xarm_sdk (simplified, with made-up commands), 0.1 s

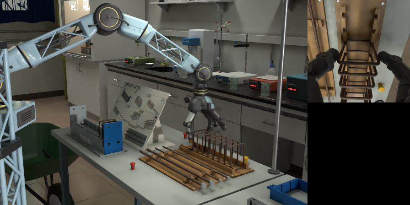R 447 -763 96, 0 0 -100, 68 -73 0, 76, tips 0 -51 176, 30 123 158, 0 49 178, -30 122 159. Base. Camera -1214 -828 621, 96 16 -23, 16 -99 0
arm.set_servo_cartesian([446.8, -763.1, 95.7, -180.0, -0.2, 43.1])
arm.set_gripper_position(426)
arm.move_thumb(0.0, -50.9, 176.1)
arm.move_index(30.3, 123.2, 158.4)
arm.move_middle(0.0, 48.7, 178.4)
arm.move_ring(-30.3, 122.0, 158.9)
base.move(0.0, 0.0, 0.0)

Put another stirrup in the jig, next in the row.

arm.set_servo_cartesian([446.9, -762.4, 118.3, -179.9, -0.2, 43.1])
arm.set_gripper_position(339)
arm.move_thumb(0.0, -45.9, 176.1)
arm.move_index(30.3, 116.2, 164.4)
arm.move_middle(0.0, 40.7, 177.4)
arm.move_ring(-30.3, 114.0, 164.9)
